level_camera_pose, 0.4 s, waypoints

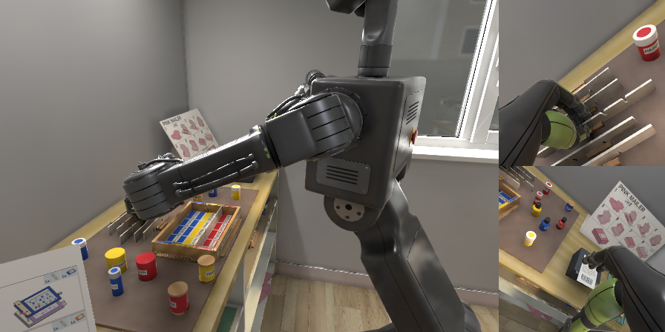R 141 251 1126, 1 100 0, -97 1 23, 96, tips 15 -12 123, 21 106 124, 4 106 125, -13 107 122, -28 104 102. L -339 462 827, -9 100 2, 97 9 -23, 0, tips 16 -40 124, 24 -53 125, 6 -53 124, -10 -40 64, -22 -39 58. Base. Camera 1301, 0 33 94, 100 0 0
R535563531501600500403501523096t500500500i500500500m500500500r500500500l500500500 L415616457491600502597509477000t500500500i500500500m500500500r500500500l500500500 B500500500

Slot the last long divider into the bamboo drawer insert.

R535563532501600500403501523096 L416607457491600502597509476000t502483493i497510496m499508496r500500495l501499497
